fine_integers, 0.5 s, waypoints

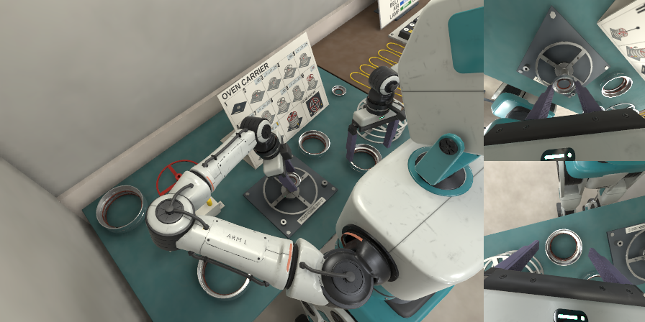R 285 -212 73, -19 6 -98, 28 96 1, 128. L 348 69 102, -24 -30 -92, 81 -59 -1, 56. Base. Camera 31 403 895, 49 -27 -83, -58 -81 -8
28497,-21178,7334,-4115,-29145,-491,12793,34813,6860,10223,26108,13236,-5328,5638,0,0,0

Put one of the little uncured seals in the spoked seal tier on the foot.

28484,-21146,7322,-4135,-29107,-453,12793,34947,6423,8126,25974,13277,-5322,4655,-52,3,-3
